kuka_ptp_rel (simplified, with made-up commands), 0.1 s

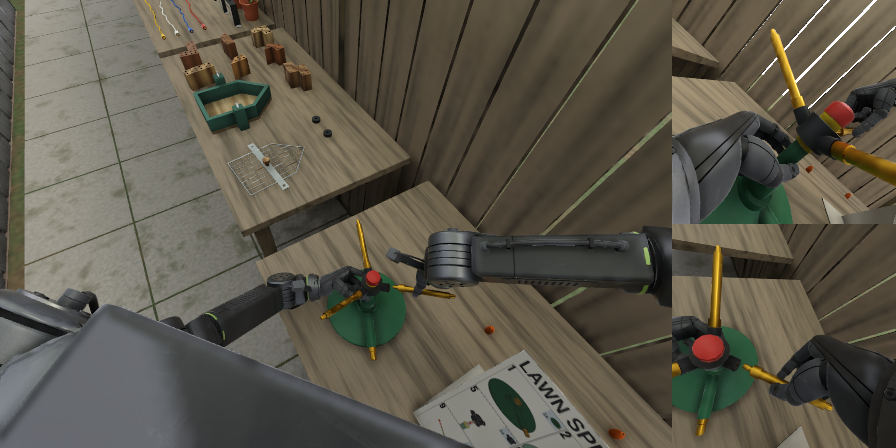R joints 82 27 -117 116 50 -71 112, 392 -56 190, -33 7 -94, 93 -16 -34, 1, tips 14 29 105, 13 50 106, 6 37 55, -9 36 49, -18 35 45. L joints 4 20 -34 62 143 -52 -46, 390 38 99, -20 -98 -4, -98 20 -1, 16, tips 13 -25 104, 20 -53 105, 6 -54 105, -9 -36 47, -18 -35 43. Torso joints 912. Base. Camera 121 23 769, 52 18 -83, 33 -94 0

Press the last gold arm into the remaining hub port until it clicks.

R: PTP_REL {A1 0.05, A2 -0.16, A3 0.02, A4 -0.07, A5 0.34, A6 0.09, A7 -0.53}
R: GRIP(0.0)
L: GRIP(1.1)
